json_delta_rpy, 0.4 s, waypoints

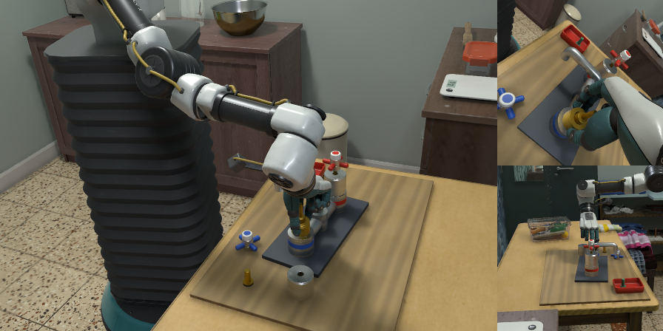R 455 -454 88, 0 0 -100, 22 98 0, 32, tips 15 21 125, 24 68 126, 6 69 125, -10 40 66, -21 39 60. Base. Camera 512 -1253 682, -16 85 -50, 99 15 -7

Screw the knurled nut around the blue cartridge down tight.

{"arm": {"rotation": {"roll": 0.0, "pitch": 0.1, "yaw": -9.0}, "grip": 0.14, "thumb": {"thumb_x": 4.0, "thumb_y": 39.0, "thumb_z": -15.0}, "index": {"index_x": -2.0, "index_y": -17.0, "index_z": -6.0}, "middle": {"middle_x": -1.0, "middle_y": -18.0, "middle_z": -7.0}, "ring": {"ring_x": 0.0, "ring_y": 0.0, "ring_z": -4.7}, "little": {"little_x": 0.8, "little_y": 0.1, "little_z": -4.8}}, "base": {"forward": 0.0, "left": -0.2, "turn_left": 0.0}}
